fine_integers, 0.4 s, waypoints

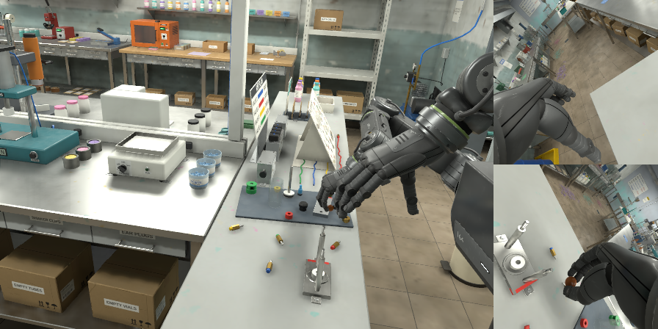R 435 -160 190, 3 -16 -99, 98 20 -1, 13, tips 13 26 104, 19 52 105, 5 51 105, -8 34 53, -18 33 48. L 486 300 455, 0 0 -100, -100 0 0, 81, tips 13 10 103, 18 -89 104, 3 -90 105, -11 -90 102, -24 -88 86. Base. Camera 665 771 719, 0 -91 -41, -100 -3 5
43477,-16009,18958,19047,23346,-1630,1346,1268,2571,10435,1940,5214,10481,522,5140,10526,-787,3363,5312,-1825,3313,4798,48607,29955,45500,-22218,22211,35,8060,1265,1035,10330,1773,-8904,10425,334,-8954,10525,-1054,-9011,10210,-2366,-8788,8574,0,0,0

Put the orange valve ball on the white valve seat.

46010,-8283,13240,21230,21525,-1728,929,1253,2817,10453,1919,5117,10451,521,4999,10467,-791,3369,5353,-1814,3313,4838,48612,30085,45459,-22221,22224,23,8060,1265,1035,10330,1774,-8904,10425,334,-8954,10525,-1053,-9011,10210,-2366,-8788,8574,2,-10,-1
